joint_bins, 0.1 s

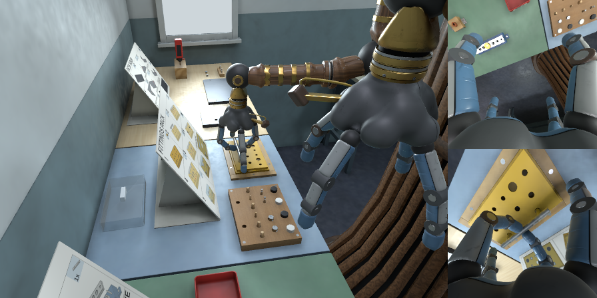R joints 61 -6 -39 92 -4 -87 -14, 481 -363 45, 0 0 -100, 99 -14 0, 6, tips 0 -13 162, 117 0 177, 0 13 162, -116 0 177. L joints 71 49 -98 128 52 -108 159, 491 239 362, 0 0 -100, 26 -97 0, 195, tips 0 110 179, 110 0 179, 0 -110 179, -110 0 179. Torso joints 659. Base. Camera 785 516 672, -23 -80 -56, -96 28 -2

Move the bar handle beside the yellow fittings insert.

128 128 128 126 128 129 128 0 128 128 128 128 128 128 128 128 128 128 128 128 128 128 128 128 128 128 128 255 128 128 128 128 128 128 128 128 128 128 128 128 128 128 128 128
